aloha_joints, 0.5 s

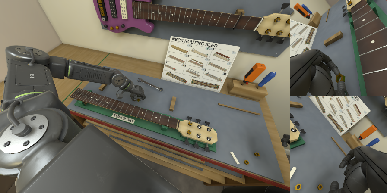R joints 89 85 -99 118 80 -44 8, 461 -318 183, 0 0 -100, 88 48 0, 18, tips 14 18 90, 14 61 91, 5 36 62, -8 34 55, -18 33 50. L joints 88 77 -122 110 95 -25 -28, 430 295 63, 0 1 -100, -63 77 1, 6, tips 14 -25 91, 15 -50 92, 6 -38 54, -8 -35 49, -18 -35 44. Torso joints 854. Base. Head 33 52. Camera 115 42 617, 51 34 -79, 55 -84 0
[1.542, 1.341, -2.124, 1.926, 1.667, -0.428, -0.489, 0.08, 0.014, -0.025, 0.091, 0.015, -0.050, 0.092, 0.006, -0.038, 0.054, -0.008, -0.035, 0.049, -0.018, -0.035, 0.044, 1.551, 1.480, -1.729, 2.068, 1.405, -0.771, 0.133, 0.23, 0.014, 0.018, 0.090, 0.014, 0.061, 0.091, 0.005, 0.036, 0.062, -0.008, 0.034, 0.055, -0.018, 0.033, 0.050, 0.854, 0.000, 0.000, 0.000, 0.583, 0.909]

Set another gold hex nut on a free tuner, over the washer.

[1.442, 0.999, -1.944, 2.102, 0.857, -0.630, 0.634, 0.00, 0.014, -0.028, 0.089, 0.016, -0.044, 0.089, 0.006, -0.038, 0.054, -0.008, -0.035, 0.049, -0.018, -0.035, 0.044, 1.550, 1.482, -1.729, 2.068, 1.405, -0.770, 0.132, 0.23, 0.014, 0.018, 0.090, 0.014, 0.061, 0.091, 0.005, 0.036, 0.062, -0.008, 0.034, 0.055, -0.018, 0.033, 0.049, 0.854, 0.000, 0.000, 0.000, 0.582, 0.909]
